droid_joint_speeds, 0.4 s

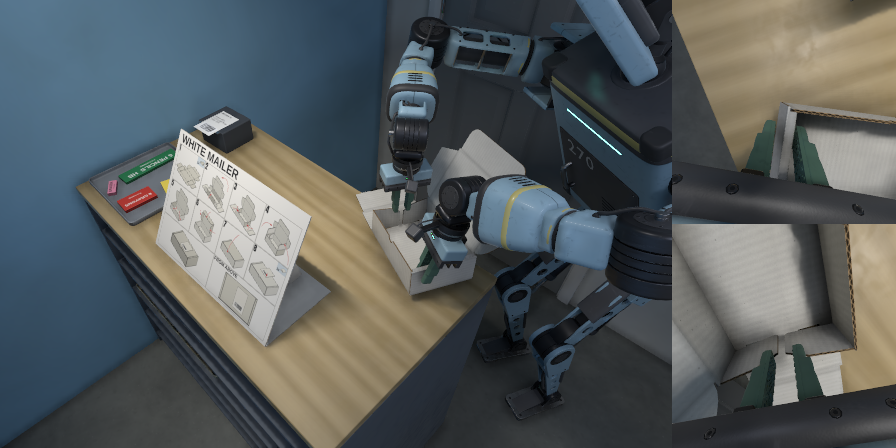R joints 125 30 -107 99 95 -77 -21, 507 -129 71, 1 -1 -100, 100 -2 1, 20. L joints 132 23 -114 101 -94 67 77, 538 91 81, 25 1 -97, -3 -100 -2, 20. Torso joints 400. Base. Camera 863 635 836, -17 -69 -71, -97 26 -2

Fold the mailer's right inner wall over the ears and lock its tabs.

[0.00, 0.00, 0.00, 0.01, 0.00, 0.00, 0.01, 0.79, 0.02, -0.30, 0.07, -0.43, 0.58, 0.59, -0.33, 0.89, 0.000, 0.000, 0.000, 0.000]
